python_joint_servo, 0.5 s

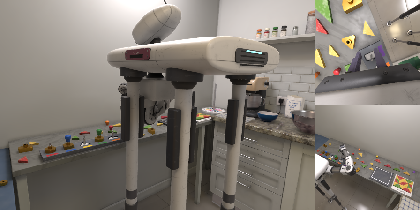R joints 81 106 -80 135 -76 95 -22, 554 -102 970, -4 -18 -98, -97 24 -1, 37. Torso joints 622. Base. Camera -514 539 1320, 76 -62 -19, -63 -78 2
arm.servo_j([1.419, 1.853, -1.401, 2.360, -1.328, 1.657, -0.378])
arm.gripper.move(0.037)
torso.move(0.622)
base.move(0.000, 0.000, 0.000)

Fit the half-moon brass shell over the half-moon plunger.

arm.servo_j([1.742, 1.703, -1.447, 2.256, -1.439, 1.613, -0.808])
